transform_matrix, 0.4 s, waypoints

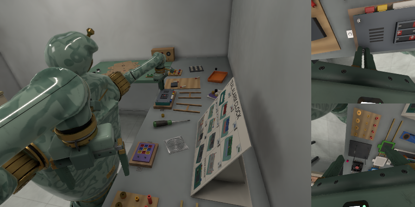R 346 -183 1081, -1 0 -100, 82 57 -1, 110. L 145 665 857, -1 2 -100, -20 -98 -2, 8. Base. Camera 598 -350 1404, -39 76 -51, 91 39 -12
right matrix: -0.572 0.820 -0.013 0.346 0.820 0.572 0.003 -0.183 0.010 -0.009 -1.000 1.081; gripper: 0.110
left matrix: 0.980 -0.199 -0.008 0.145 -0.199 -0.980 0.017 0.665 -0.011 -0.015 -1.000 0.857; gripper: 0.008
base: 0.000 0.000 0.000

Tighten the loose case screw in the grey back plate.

right matrix: -0.572 0.820 -0.014 0.346 0.820 0.572 0.002 -0.182 0.009 -0.011 -1.000 1.081
left matrix: 0.980 -0.197 -0.009 0.145 -0.197 -0.980 0.011 0.665 -0.011 -0.009 -1.000 0.857; gripper: 0.000
